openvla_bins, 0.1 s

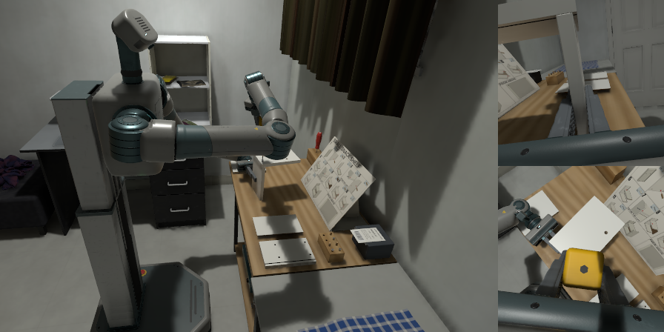R 73 -155 1386, 20 66 73, 80 33 -51, 42. L 44 64 1554, 31 47 -83, -95 11 -29, 16. Base. Camera 909, 4 -87 -50

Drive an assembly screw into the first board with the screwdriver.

128 128 128 128 128 128 63 128 128 128 128 128 128 0 128 128 128
